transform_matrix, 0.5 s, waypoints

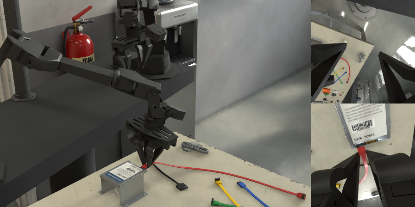R 465 -202 69, -9 -4 -100, -98 20 8, 13. L 289 6 235, 5 4 -100, 7 100 4, 66. Camera 1075 -1119 727, -49 77 -41, 85 53 -1
right matrix: -0.197 -0.977 -0.086 0.465 -0.979 0.201 -0.040 -0.202 0.056 0.076 -0.996 0.069; gripper: 0.013
left matrix: -0.996 0.070 0.053 0.289 0.072 0.997 0.037 0.006 -0.050 0.041 -0.998 0.235; gripper: 0.066

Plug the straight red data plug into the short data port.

right matrix: -0.200 -0.975 -0.094 0.463 -0.978 0.204 -0.034 -0.201 0.052 0.085 -0.995 0.070; gripper: 0.036
left matrix: -0.996 0.070 0.053 0.290 0.072 0.997 0.036 0.006 -0.050 0.040 -0.998 0.235
